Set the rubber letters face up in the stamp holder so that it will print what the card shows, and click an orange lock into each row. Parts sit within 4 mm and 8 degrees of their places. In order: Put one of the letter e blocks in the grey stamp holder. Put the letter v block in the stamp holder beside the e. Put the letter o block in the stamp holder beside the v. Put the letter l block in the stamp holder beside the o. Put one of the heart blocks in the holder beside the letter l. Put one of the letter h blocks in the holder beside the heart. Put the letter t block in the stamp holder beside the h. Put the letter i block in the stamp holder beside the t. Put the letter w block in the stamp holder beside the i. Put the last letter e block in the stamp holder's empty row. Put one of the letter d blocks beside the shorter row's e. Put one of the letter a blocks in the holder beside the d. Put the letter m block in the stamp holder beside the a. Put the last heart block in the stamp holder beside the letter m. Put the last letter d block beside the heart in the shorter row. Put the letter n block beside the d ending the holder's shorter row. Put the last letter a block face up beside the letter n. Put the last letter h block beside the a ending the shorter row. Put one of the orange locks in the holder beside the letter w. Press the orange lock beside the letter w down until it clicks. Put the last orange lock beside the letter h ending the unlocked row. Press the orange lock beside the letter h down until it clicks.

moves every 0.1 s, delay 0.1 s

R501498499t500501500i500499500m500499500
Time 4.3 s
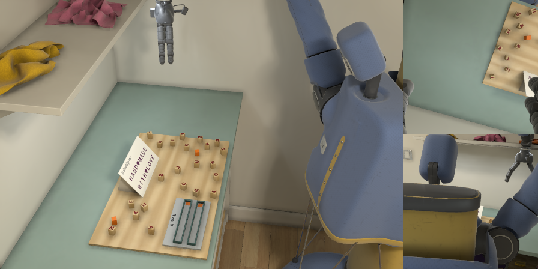C535 R467697675500600500509500400152t500408677i515590678m485590678e574613707

R502497497t500509500i500491500m500491500
R503496493t500512500i500488500m500488500
R503496493t500511499i500489499m500489499
Rt500508499i500490499m500490499
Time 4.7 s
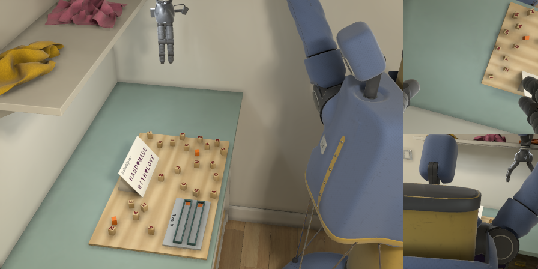C535 R467696673500600500509500400135t500420677i515578678m485578678e574612706

Rt500506500i500489500m500489500
Rt500506500i500488500m500488500
Rt500506500i500488500m500488500
Rt500507500i500488500m500488500
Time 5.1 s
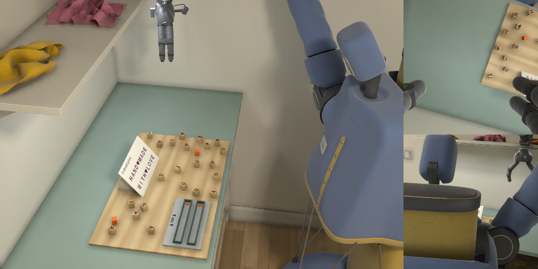C535 R467696673500600500509500400113t500428677i515564678m485564678e574612706

Rt500508500i500488500m500488500
R502497498t500509500i500488500m500488500
Rt500509500i500488500m500488500
R502497498t500509500i500488500m500488500
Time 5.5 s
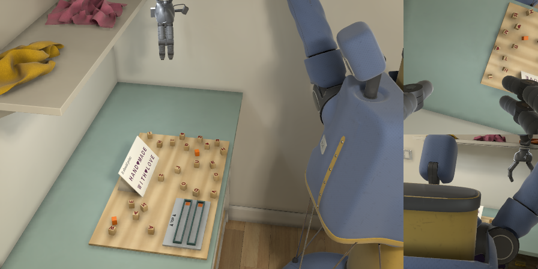C535 R468695673500600500509500400088t500439677i515549678m485549678e574612706

Rt500510500i500488500m500488500
Rt500510500i500488500m500488500
Rt500511500i500488500m500488500
Rt500512500i500488500m500488500 B500503502
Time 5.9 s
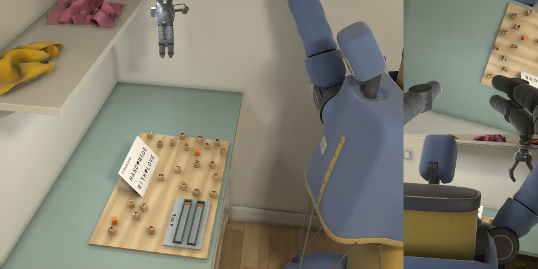C535 R468695673500600500509500400061t500451677i515534678m485534678e574612706

Rt500512500i500488500m500488500 B500511506
Rt500512500i500495500m500495500 B500521511
Rt500512500i500495500m500495500 B500531516
Rt500513500i500497500m500497500 B500541521
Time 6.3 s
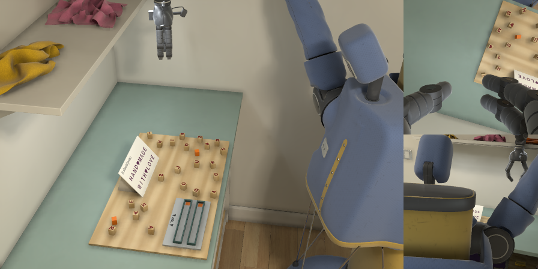C535 R466695659500600500512500401036t500466677i515525678m485525678e571612695

Rt500502500i500498500m500498500 B500549526
Rt500510496i500490497m500490497 B499555530
Rt500505500i500499500m500499500 B499560532
Rt500511497i500493498m500493498 B499565534
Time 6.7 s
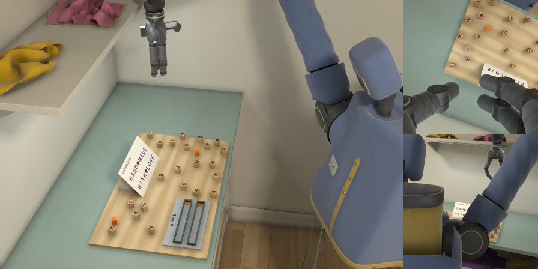C535 R463695620501600500520500402019t500477675i515518677m485518677e565612665

Rt500497501i500504501m500504501 B499567536
Rt500498501 B499568537
B499567536
B499565534
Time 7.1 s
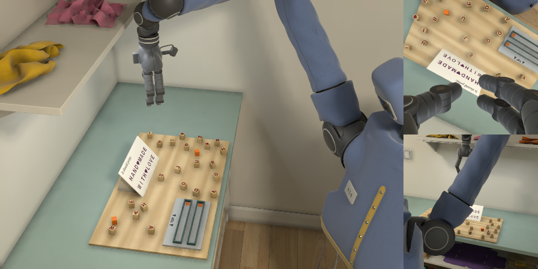C535 R463695570501600500531500405022t500476676i515521678m485521678e560612627

B499561532
B499555530
B500548526
B500540521
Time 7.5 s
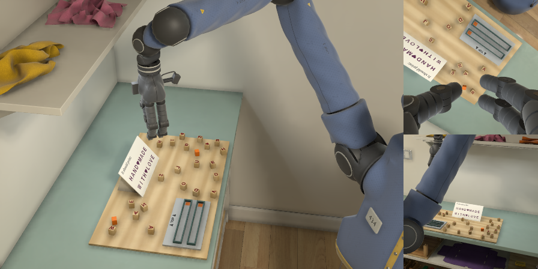C535 R468695530500600500539500408023t500476676i515522678m485522678e559612595

B500531516
B500521512
B500511506
hold
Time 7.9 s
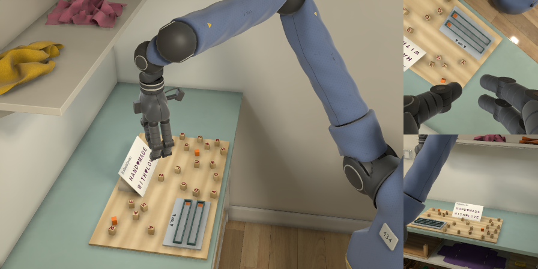C535 R471695514500600500543500410023t500477676i515522678m485522678e560612582

hold
hold
hold
hold
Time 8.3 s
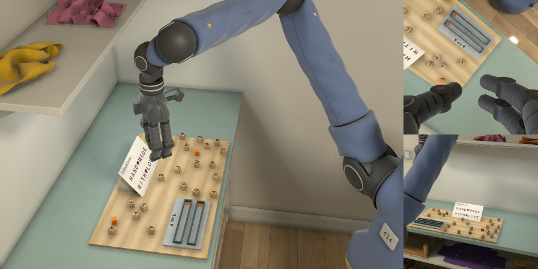C535 R471695514500600500543500410023t500476676i515522678m485522678e560612582

hold
hold
hold
R502495499e497498500
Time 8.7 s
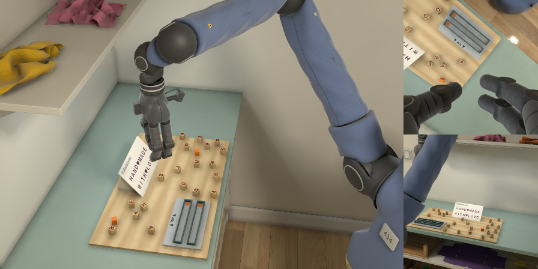C535 R471695514500600500543500410023t500476676i515522678m485522678e560612582

R502490499e497493500
R502484499e497487500
R502480499e497483500
R501475499e498480499
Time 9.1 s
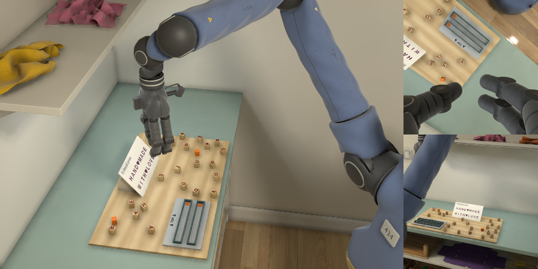C535 R471689514500600500543500410023t500476676i515522678m485522678e560606582

R501472500e499478497
R502474500e499479498
R502477499e498481500
R502479499e497482500
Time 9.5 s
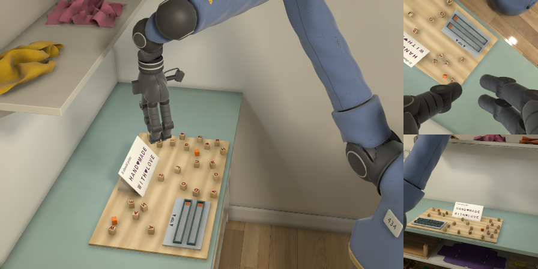C535 R471679514500600500543500410023t500476676i515522678m485522678e561596581

R501478500e497482500
R501479500e497482500
R502480499e497482501
R502479499e497482501
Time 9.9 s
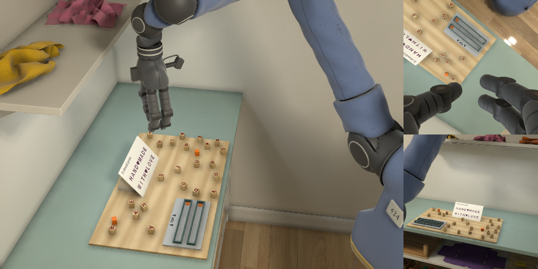C535 R471670514500600500543500410023t500476676i515522678m485522678e561588581

R502477499e497481500
R502477500e497481500
R502478500e497481500
R502479499e497481500
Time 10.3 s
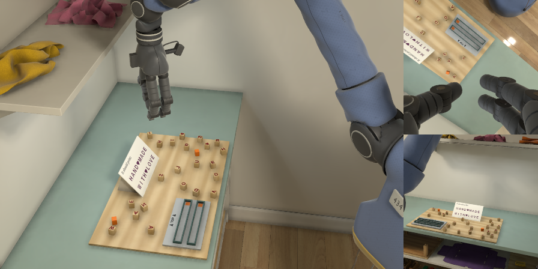C535 R471661514500600500543500410023t500476676i515522678m485522678e561579581

R502478499e497481500
R502478499e497481500
R502478499e497481500
R501479500e497481500
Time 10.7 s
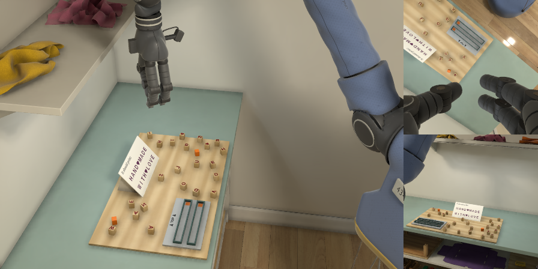C535 R471652514500600500543500410023t500476676i515522678m485522678e561570581

R501480500e496482501
R502483499e495484503
R502489499e495489503
R502495499e496496502
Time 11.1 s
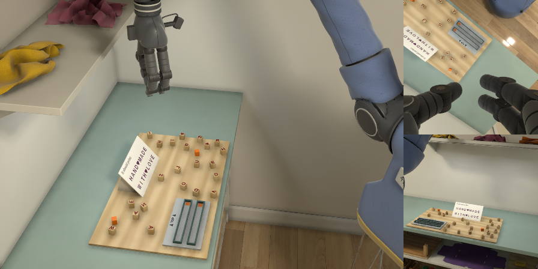C535 R471645514500600500543500410023t500476676i515522678m485522678e560562582

hold
hold
R502497500
hold
R502498499
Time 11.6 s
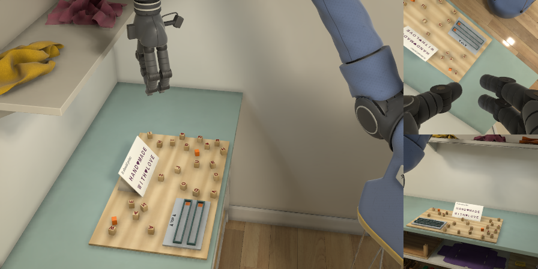C535 R471645514500600500543500410023t500476676i515522678m485522678e560562582

R502504500500501500500
R501512502500503500500e497504505
R500525507500507500500e496507511
R500536511500511500500e490516521
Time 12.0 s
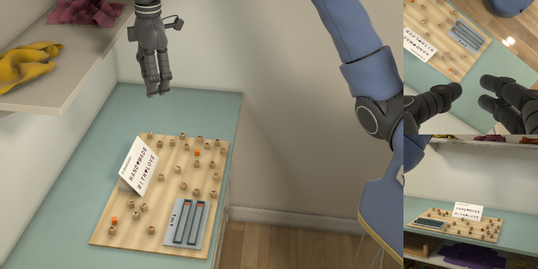C535 R471650515501600500539500408023t500476676i515522678m485522678e559563585

R499542515499515501500
R498543518499517501500
R498542518499518500500
R498541517500519500500
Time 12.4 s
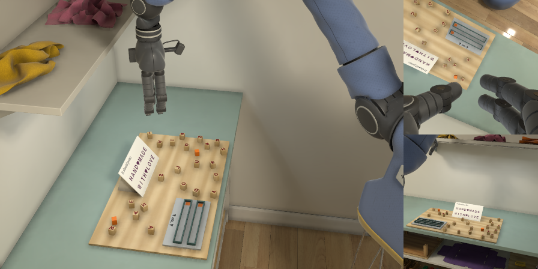C535 R470669522500600499518499402023t500476676i515522678m485522678e553574597

R497541516500519501500
R496542516499519501500
R495542516499519501500
R494542516499519501500
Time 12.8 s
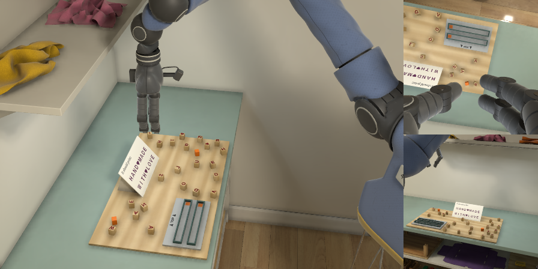C535 R467688530500600499488499401023t500476676i515522678m485522678e547585607

R493542514500518501500
R491542513500518501500
R490542512500519501500
R490542512499519501500
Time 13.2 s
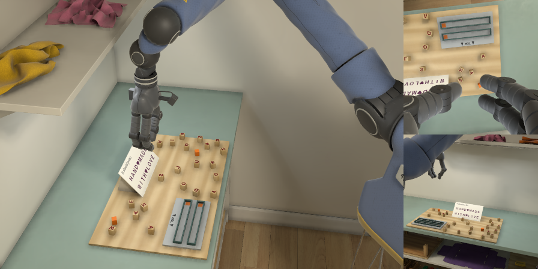C535 R463707536499600499461498408023t500476676i515522678m485522678e541597612

R489542512499518501500e484531511
R487542511499518501500e483531508
R486542510500519501500e483528504
R487542509500519501500
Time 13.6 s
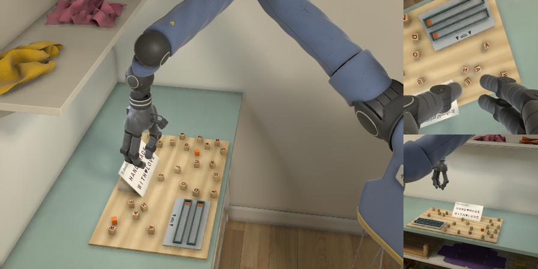C535 R457727541498600498437498423023t500476676i515522678m485522678e534608615

R486542508500518501500
R486542508500517502500
R489542507500514502500
R492540505500510501500
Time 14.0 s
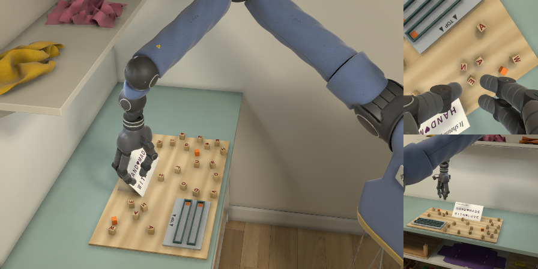C535 R451746545497600500418497442023t500476676i515522678m485522678e527618614

R496534502499506501500
R500525500
R502512500
hold
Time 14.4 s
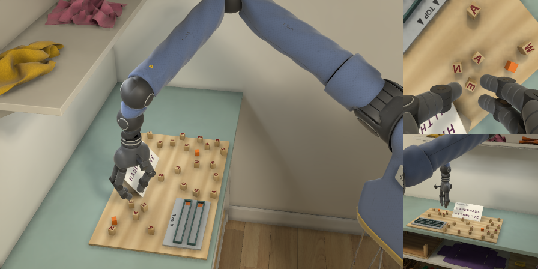C535 R449761546497600499414497449023t500476676i515522678m485522678e523623613

R501498499
hold
hold
hold
R500501501
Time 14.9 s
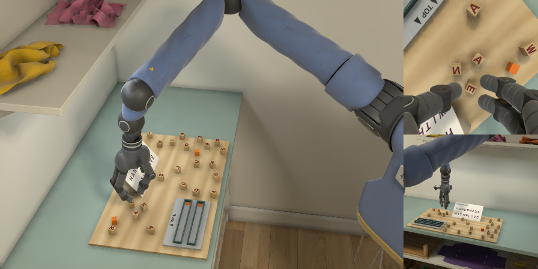C535 R449761546496600499414496448023t500476676i515522678m485522678e523624613

R499504503
R497510505501501500500
R495515505
R497512503
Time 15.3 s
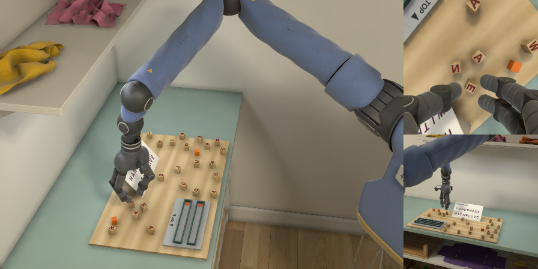C535 R447765548496600500414497449023t500476676i515522678m485522678e522625612

R500506501
R501501500
hold
hold
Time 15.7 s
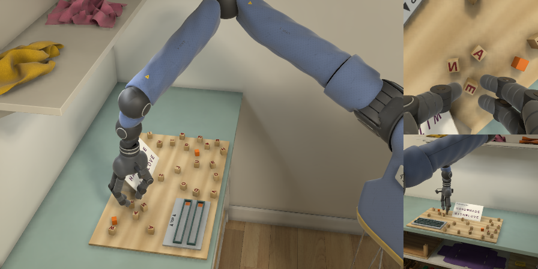C535 R446768549496600500414497449023t500476676i515522678m485522678e521626612

hold
hold
R501498499
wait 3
R502502500500501500500
R502507500
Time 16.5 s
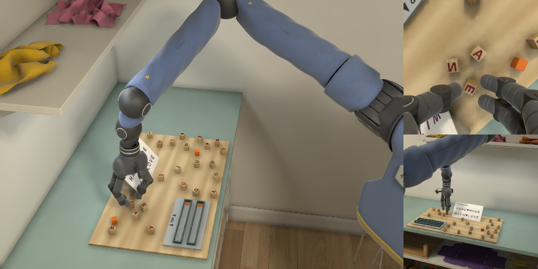C535 R446768548496600500414497450023t500476676i515522678m485522678e521627612

R501510500500501501500
R501511500t500503500i500497500m500497500
R502509500t500504500i500496500m500496500
R501506499t500504500i500496500m500496500
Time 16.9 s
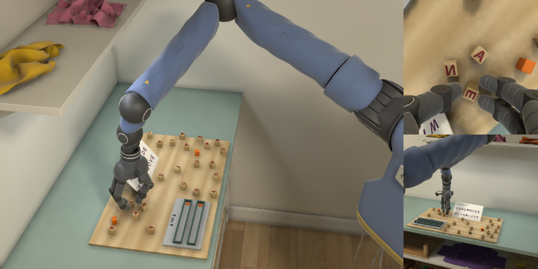C535 R446774549496600500413496450018t500479676i515520678m485520678e519629611

Rt500504500i500496500m500496500
Rt500504500i500496500m500496500
R502498500t500504500i500496500m500496500
Rt500501499i500500499m500499499
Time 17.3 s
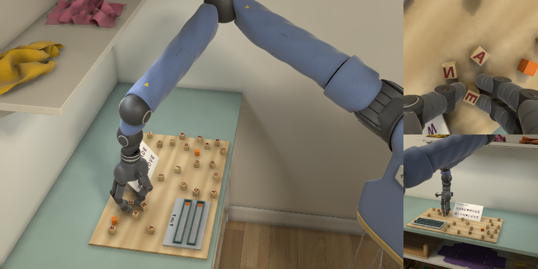C535 R446774548496600500413496450011t500482677i515515678m485517678e519629611

Rt500504498i500499499m500496498
hold
R501494499t500506498i500497499m500494498
R501486499i500497499
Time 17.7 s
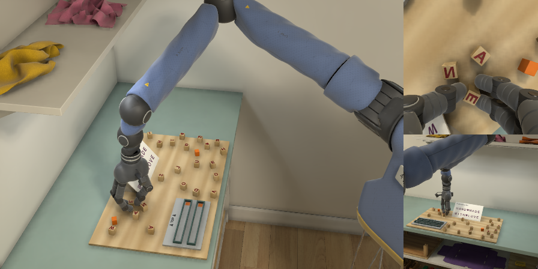C535 R446774548496600500413496450010t500483676i515514677m485517678e519629611

R504477498500495500500t500507498i500496499m500493498
R509468495500487500500m500492498
R516471490500475500500
R524484485500462501500m500490497e507490503
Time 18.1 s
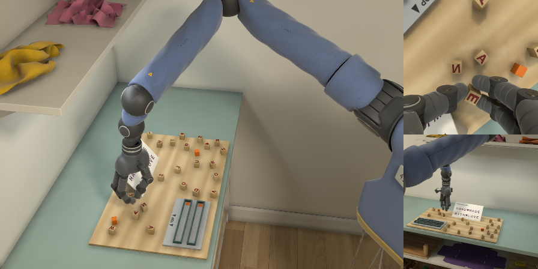C535 R450763546495600499425496434007t500485676i515510676m485517678e524623613

R529495481500453501500t500506498i500499500e505493502
R530498480500449500500
R531498479500447500500
R532499479499447500500
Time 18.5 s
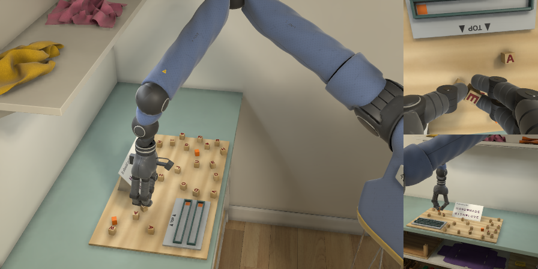C535 R462762538497600495491495401006t500485676i515509676m485517678e526618612

R532499480499447500500
R531498480499447500500
R531498479499447500500
R531499479499447499500
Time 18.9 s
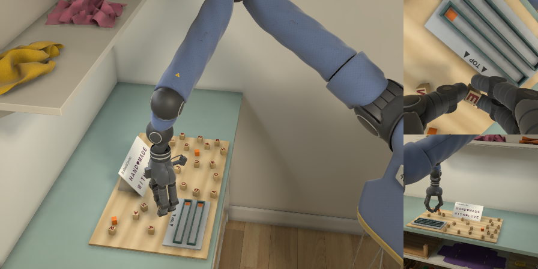C535 R476762529501600493565494424006t500485676i515509676m485517678e526611607

R531499479499447499500
R531498479499447499500
R529498480499450499500
R527499482499455499500e491497482
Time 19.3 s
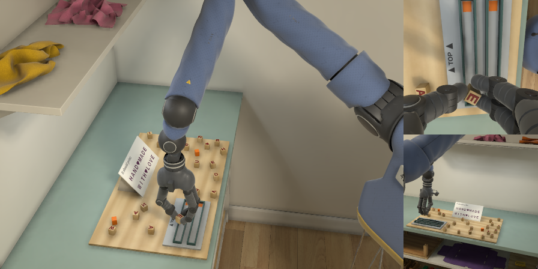C535 R489762520507600496599493493006t500485676i515509676m485517678e524603595

R521504486500466499500e488511494
R512512490500479499500e486516494
R505515492499490499500e488512491
R501513492e490510491
